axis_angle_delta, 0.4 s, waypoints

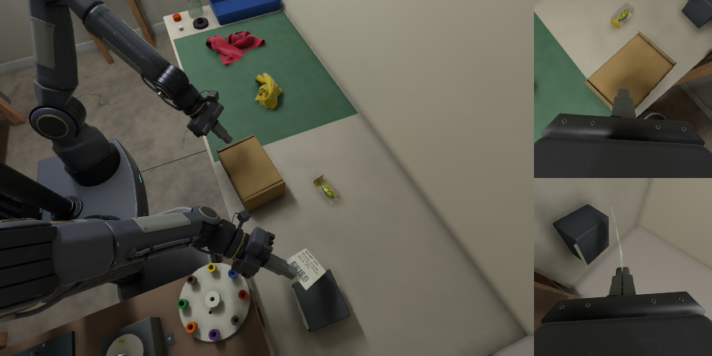R 526 -408 199, 68 -63 -38, 61 20 76, 0. L 495 29 162, 43 -39 -82, -67 -74 0, 0. Base. Camera 470 -489 820, 12 46 -88, 94 -34 -4

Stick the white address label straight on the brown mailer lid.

right position: 0.4 11.1 0.9; rotation: 0.05 -0.08 1.00 26.7; gripper: 0.0
left position: 0.0 0.0 0.0
base: 0.0 0.0 0.0
